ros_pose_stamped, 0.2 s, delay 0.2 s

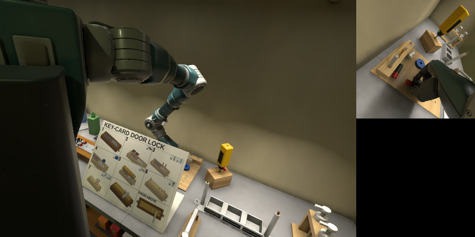R 345 -436 37, -1 -2 -100, -74 -68 2, 1, tips 15 35 124, 16 59 125, 7 44 67, -9 40 59, -21 39 54. Base. Camera -345 -104 637, 81 -41 -42, -40 -91 11
pose: {position: {x: 0.3450, y: -0.4355, z: 0.0370}, orientation: {x: 0.916, y: -0.401, z: 0.000, w: 0.010}}
gripper: {position: 0.0013}
thumb: {thumb_x: 0.0149, thumb_y: 0.0352, thumb_z: 0.1240}
index: {index_x: 0.0161, index_y: 0.0592, index_z: 0.1250}
middle: {middle_x: 0.0067, middle_y: 0.0439, middle_z: 0.0668}
ring: {ring_x: -0.0094, ring_y: 0.0399, ring_z: 0.0590}
little: {little_x: -0.0207, little_y: 0.0394, little_z: 0.0537}
base: {forward: 0.0000, left: 0.0000, turn_left: 0.000}

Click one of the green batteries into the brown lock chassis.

pose: {position: {x: 0.3617, y: -0.4054, z: 0.1151}, orientation: {x: 0.880, y: -0.476, z: 0.000, w: 0.008}}
gripper: {position: 0.0000}
thumb: {thumb_x: 0.0158, thumb_y: 0.0448, thumb_z: 0.1210}
index: {index_x: 0.0174, index_y: 0.0504, index_z: 0.1220}
middle: {middle_x: 0.0067, middle_y: 0.0439, middle_z: 0.0633}
ring: {ring_x: -0.0104, ring_y: 0.0409, ring_z: 0.0565}
little: {little_x: -0.0209, little_y: 0.0404, little_z: 0.0513}
